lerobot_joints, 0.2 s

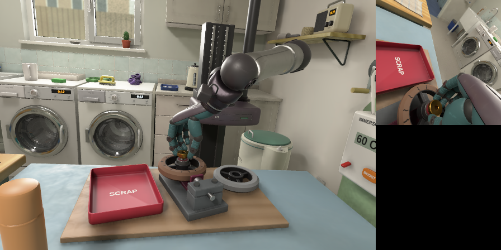R joints -23 71 -76 76 -148 -78 -94, 535 -226 99, 0 2 -100, -63 -78 -1, 21, tips 16 28 124, 21 66 125, 3 62 124, -13 59 121, -28 61 109. Torso joints 572. Camera 1079 -318 330, -95 17 -28, 16 99 7
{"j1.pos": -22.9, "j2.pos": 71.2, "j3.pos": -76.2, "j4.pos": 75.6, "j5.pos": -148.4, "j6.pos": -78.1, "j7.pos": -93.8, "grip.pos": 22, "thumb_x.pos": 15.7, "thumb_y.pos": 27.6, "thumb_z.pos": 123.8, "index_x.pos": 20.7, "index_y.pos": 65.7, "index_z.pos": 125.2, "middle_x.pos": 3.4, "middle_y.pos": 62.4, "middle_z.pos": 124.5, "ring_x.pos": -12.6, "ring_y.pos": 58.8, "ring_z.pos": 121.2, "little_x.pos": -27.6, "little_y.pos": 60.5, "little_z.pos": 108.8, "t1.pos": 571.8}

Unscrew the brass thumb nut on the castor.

{"j1.pos": -31.3, "j2.pos": 65.8, "j3.pos": -77.0, "j4.pos": 92.2, "j5.pos": -143.0, "j6.pos": -50.3, "j7.pos": -128.3, "grip.pos": 7, "thumb_x.pos": 18.1, "thumb_y.pos": 40.9, "thumb_z.pos": 120.0, "index_x.pos": 20.6, "index_y.pos": 57.1, "index_z.pos": 123.0, "middle_x.pos": 3.9, "middle_y.pos": 59.8, "middle_z.pos": 124.0, "ring_x.pos": -12.6, "ring_y.pos": 58.7, "ring_z.pos": 121.2, "little_x.pos": -27.6, "little_y.pos": 61.3, "little_z.pos": 108.8, "t1.pos": 571.7}
